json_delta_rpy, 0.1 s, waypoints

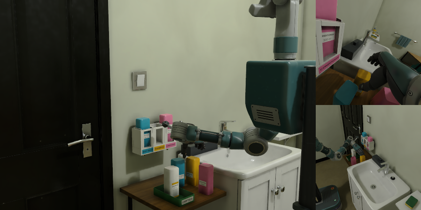R 588 -51 915, 36 -27 -89, 12 -93 33, 79, tips 15 0 125, 21 94 126, 4 93 126, -13 93 121, -28 95 107. Base. Camera -641 959 1384, 82 -55 -15, -55 -83 -1

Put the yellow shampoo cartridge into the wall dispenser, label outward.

{"arm": {"position": {"x": -0.5, "y": -2.0, "z": 0.0}, "rotation": {"roll": 0.4, "pitch": -0.2, "yaw": 5.6}, "grip": 0.85, "thumb": {"thumb_x": 0.0, "thumb_y": -1.0, "thumb_z": 0.0}, "index": {"index_x": 0.0, "index_y": 1.9, "index_z": 0.0}, "middle": {"middle_x": 0.0, "middle_y": 1.9, "middle_z": 0.0}, "ring": {"ring_x": 0.0, "ring_y": 2.9, "ring_z": 0.0}, "little": {"little_x": 0.0, "little_y": 0.2, "little_z": -0.4}}, "base": {"forward": -0.1, "left": 0.0, "turn_left": 0.0}}
